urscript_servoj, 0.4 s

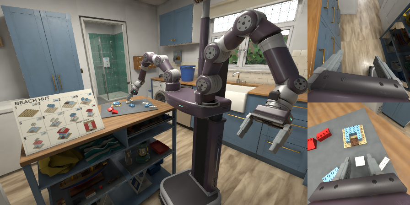R joints 75 46 20 87 82 35 46, 312 -638 64, 63 -15 -76, -24 -97 0, 48. L joints 100 12 29 110 57 53 35, 155 514 183, 67 3 -74, 1 -100 -3, 94. Torso joints 771. Base. Camera 623 759 464, -37 -88 -31, -91 40 -4
servoj([1.3039, 0.7997, 0.3467, 1.5107, 1.4318, 0.6054, 0.8014]) # right
rq_move(124) # right
servoj([1.7372, 0.2010, 0.5070, 1.9226, 0.9915, 0.9176, 0.6097]) # left
rq_move(0) # left
set_torso([0.771])
set_base([0.000, 0.000, 0.0000])

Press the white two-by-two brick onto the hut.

servoj([1.3175, 0.8074, 0.3560, 1.5049, 1.4413, 0.6099, 0.7768]) # right
